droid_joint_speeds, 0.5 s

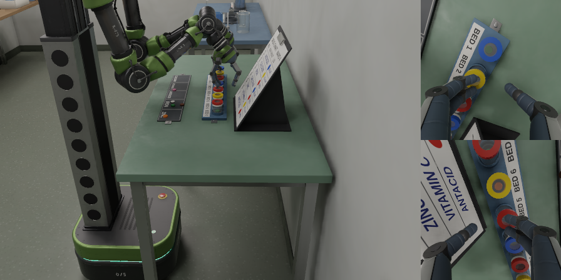R joints -37 8 110 -31 -87 -138, 486 10 89, 4 -1 -100, -98 21 -5, 47, tips 0 -32 145, 12 32 147, -12 31 146. L joints -5 -4 124 -20 -81 -155, 483 227 89, 5 2 -100, 91 41 6, 47, tips 0 33 146, 12 -32 147, -12 -31 146. Torso joints 656. Base. Camera 500 -1462 655, -5 87 -49, 100 4 -2

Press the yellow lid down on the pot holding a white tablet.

[0.20, -0.12, 0.28, 0.00, -0.15, -0.09, 0.54, 0.000, -0.011, 0.000, 0.000, 0.009, 0.000, 0.000, 0.009, -0.001, 0.27, 0.03, 0.13, 0.00, -0.20, -0.01, 0.55, 0.000, 0.011, 0.000, 0.000, -0.009, 0.000, 0.000, -0.010, -0.001, 0.000, 0.000, 0.000, 0.000]
